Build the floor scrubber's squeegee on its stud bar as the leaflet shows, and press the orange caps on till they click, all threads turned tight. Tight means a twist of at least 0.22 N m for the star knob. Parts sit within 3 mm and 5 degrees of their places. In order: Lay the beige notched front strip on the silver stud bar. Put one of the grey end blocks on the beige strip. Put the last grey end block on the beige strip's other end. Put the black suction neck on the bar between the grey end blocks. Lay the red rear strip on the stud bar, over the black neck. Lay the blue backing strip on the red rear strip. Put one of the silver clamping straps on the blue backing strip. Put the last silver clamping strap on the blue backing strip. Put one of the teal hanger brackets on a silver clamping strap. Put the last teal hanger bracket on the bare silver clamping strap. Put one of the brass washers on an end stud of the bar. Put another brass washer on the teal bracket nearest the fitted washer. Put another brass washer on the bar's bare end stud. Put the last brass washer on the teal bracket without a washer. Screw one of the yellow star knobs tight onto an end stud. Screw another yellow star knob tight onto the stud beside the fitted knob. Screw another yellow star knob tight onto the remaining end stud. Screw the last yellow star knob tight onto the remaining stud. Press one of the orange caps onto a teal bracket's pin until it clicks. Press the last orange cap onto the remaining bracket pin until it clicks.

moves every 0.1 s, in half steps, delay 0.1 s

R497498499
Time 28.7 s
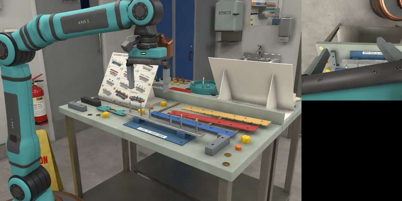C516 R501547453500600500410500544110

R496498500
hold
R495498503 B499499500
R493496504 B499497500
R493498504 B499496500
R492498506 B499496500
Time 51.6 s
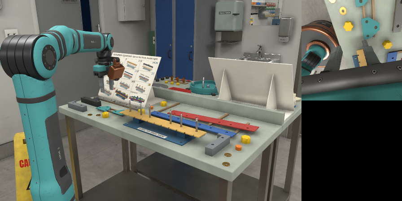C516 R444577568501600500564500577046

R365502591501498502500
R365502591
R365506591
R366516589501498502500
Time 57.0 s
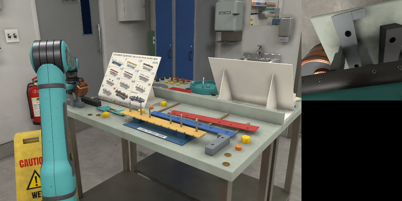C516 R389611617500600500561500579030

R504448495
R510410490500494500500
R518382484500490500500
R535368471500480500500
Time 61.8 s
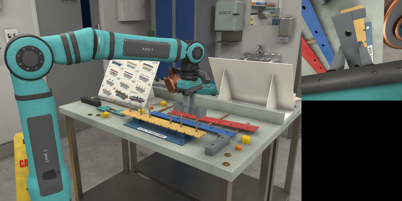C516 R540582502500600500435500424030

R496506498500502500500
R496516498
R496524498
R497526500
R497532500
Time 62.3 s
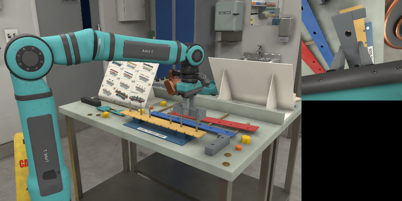C516 R540585502500600500434500424030

R497540500
R499554498
R499560498
R499554498
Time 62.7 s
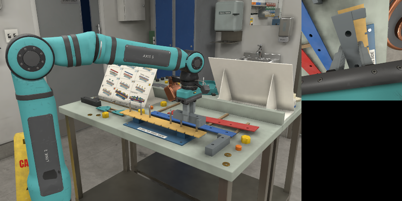C516 R540593502500600500434500425030

R497540500
R497522500
hold
hold
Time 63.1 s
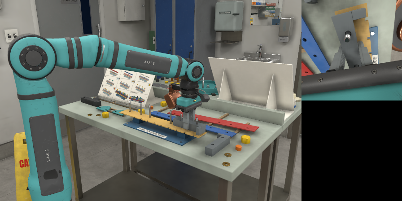C516 R540600502500600500434500425030

hold
R499498498500500500510
hold
hold
hold
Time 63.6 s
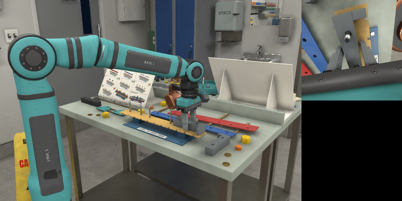C516 R540600502500600500434500424040

hold
R497498500
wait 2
R499476498
R499450498500502500500
R503412495500510500500
R508390488500522500506
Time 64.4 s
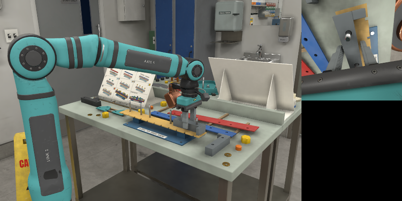C516 R540599502500600500434500424040

R523390474500548500500
R538410461500572500500
R549444453500592500500
R557472447500604500500
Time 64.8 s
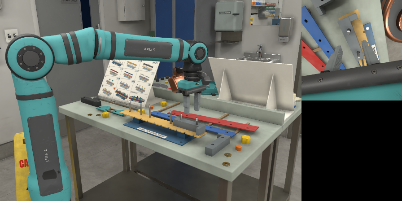C516 R542582499500600500423500436046

R558488445498608499500
R557496444498608499500
R556498444498608500500
R554504444500606498500
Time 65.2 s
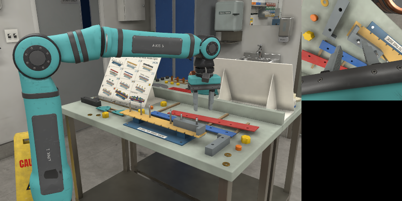C516 R553577490499600500400499496046

R551532448500600498500
R545564453499590498500
R534596468499566498500
R520606479499540498500
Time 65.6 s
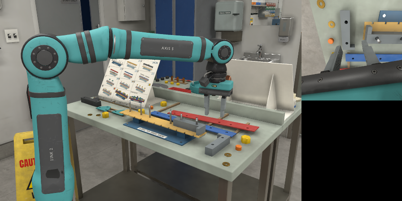C516 R562582482500600500414500551046

R506592491499518498500
R499568496
R497538497
R497516500
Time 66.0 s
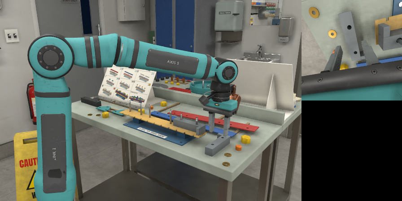C516 R564597479500600500425500566046

hold
hold
R499498498
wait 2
R499514498
